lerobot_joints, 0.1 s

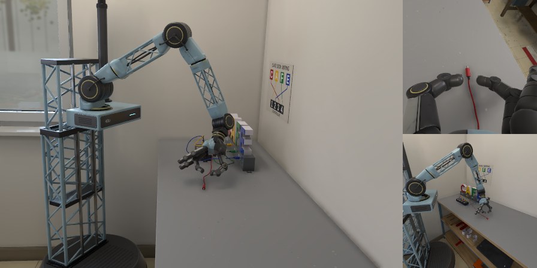R joints -12 52 4 104 119 -56 50, 699 -27 64, 4 -70 -71, -97 -19 14, 26, tips 0 -25 158, 30 124 157, 0 24 160, -30 124 157. Torso joints 630. Base. Camera 1334 -1477 630, -41 88 -24, 90 43 4
{"j1.pos": -11.8, "j2.pos": 52.2, "j3.pos": 4.1, "j4.pos": 103.5, "j5.pos": 118.6, "j6.pos": -56.5, "j7.pos": 50.4, "grip.pos": 17, "thumb_x.pos": 0.0, "thumb_y.pos": -25.4, "thumb_z.pos": 158.0, "index_x.pos": 30.3, "index_y.pos": 124.3, "index_z.pos": 157.3, "middle_x.pos": 0.0, "middle_y.pos": 23.5, "middle_z.pos": 160.1, "ring_x.pos": -30.3, "ring_y.pos": 124.4, "ring_z.pos": 157.3, "t1.pos": 629.9, "forward.pos": 0.0, "left.pos": 0.0, "turn_left.pos": 0.0}

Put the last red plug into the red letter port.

{"j1.pos": -11.3, "j2.pos": 53.6, "j3.pos": 3.6, "j4.pos": 103.3, "j5.pos": 117.6, "j6.pos": -55.1, "j7.pos": 51.4, "grip.pos": 17, "thumb_x.pos": 0.0, "thumb_y.pos": -25.6, "thumb_z.pos": 157.9, "index_x.pos": 30.3, "index_y.pos": 124.2, "index_z.pos": 157.3, "middle_x.pos": 0.0, "middle_y.pos": 22.8, "middle_z.pos": 160.0, "ring_x.pos": -30.3, "ring_y.pos": 124.9, "ring_z.pos": 157.3, "t1.pos": 629.9, "forward.pos": 0.1, "left.pos": 0.0, "turn_left.pos": 0.0}
